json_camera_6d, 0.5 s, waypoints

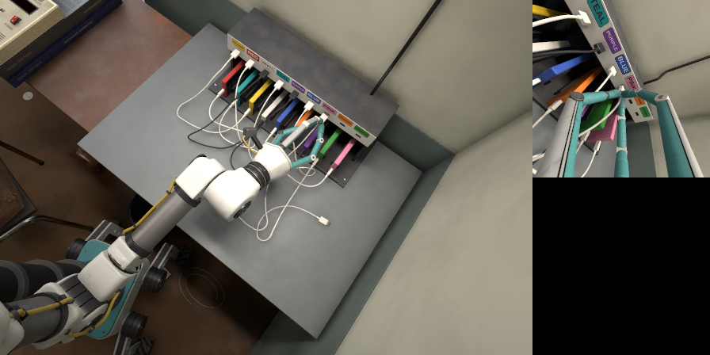R 124 -128 783, 67 -58 47, 71 30 -64, 1, tips 0 -8 199, 5 4 198, -5 4 199. Base. Camera 841, 8 -31 -95
{"arm": {"position": [0.124, -0.128, 0.783], "rotation": [-0.227, -0.760, -0.609, 0.706, 0.302, -0.640], "gripper": 0.001, "thumb": [0.000, -0.008, 0.199], "index": [0.005, 0.004, 0.198], "middle": [-0.005, 0.004, 0.199]}, "base": [0.000, 0.000, 0.000]}

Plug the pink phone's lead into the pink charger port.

{"arm": {"position": [0.128, -0.133, 0.785], "rotation": [-0.228, -0.758, -0.611, 0.706, 0.303, -0.640], "gripper": 0.013, "thumb": [0.000, 0.007, 0.193], "index": [-0.013, -0.007, 0.190], "middle": [0.013, -0.008, 0.190]}, "base": [0.000, 0.000, 0.000]}
